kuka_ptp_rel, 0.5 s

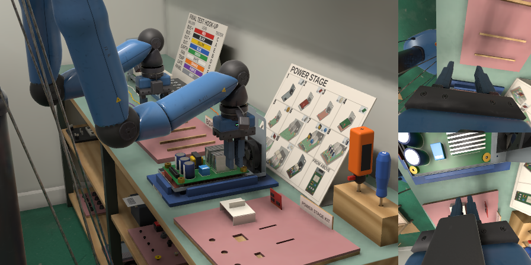R joints -14 6 101 0 -107 -78, 457 -124 111, 0 1 -100, 100 3 0, 14. L joints 7 -8 122 0 -113 -97, 368 252 137, 0 0 -100, 100 0 0, 50. Torso joints 729. Base. Camera -138 -1462 704, 33 88 -33, 93 -36 -3

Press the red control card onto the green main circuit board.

R: PTP_REL {A1 12.08, A2 8.44, A3 -15.53, A4 -0.15, A5 6.98, A6 -13.44}
L: PTP_REL {A1 0.07, A2 -0.07, A3 0.09, A4 0.02, A5 0.00, A6 -0.06}
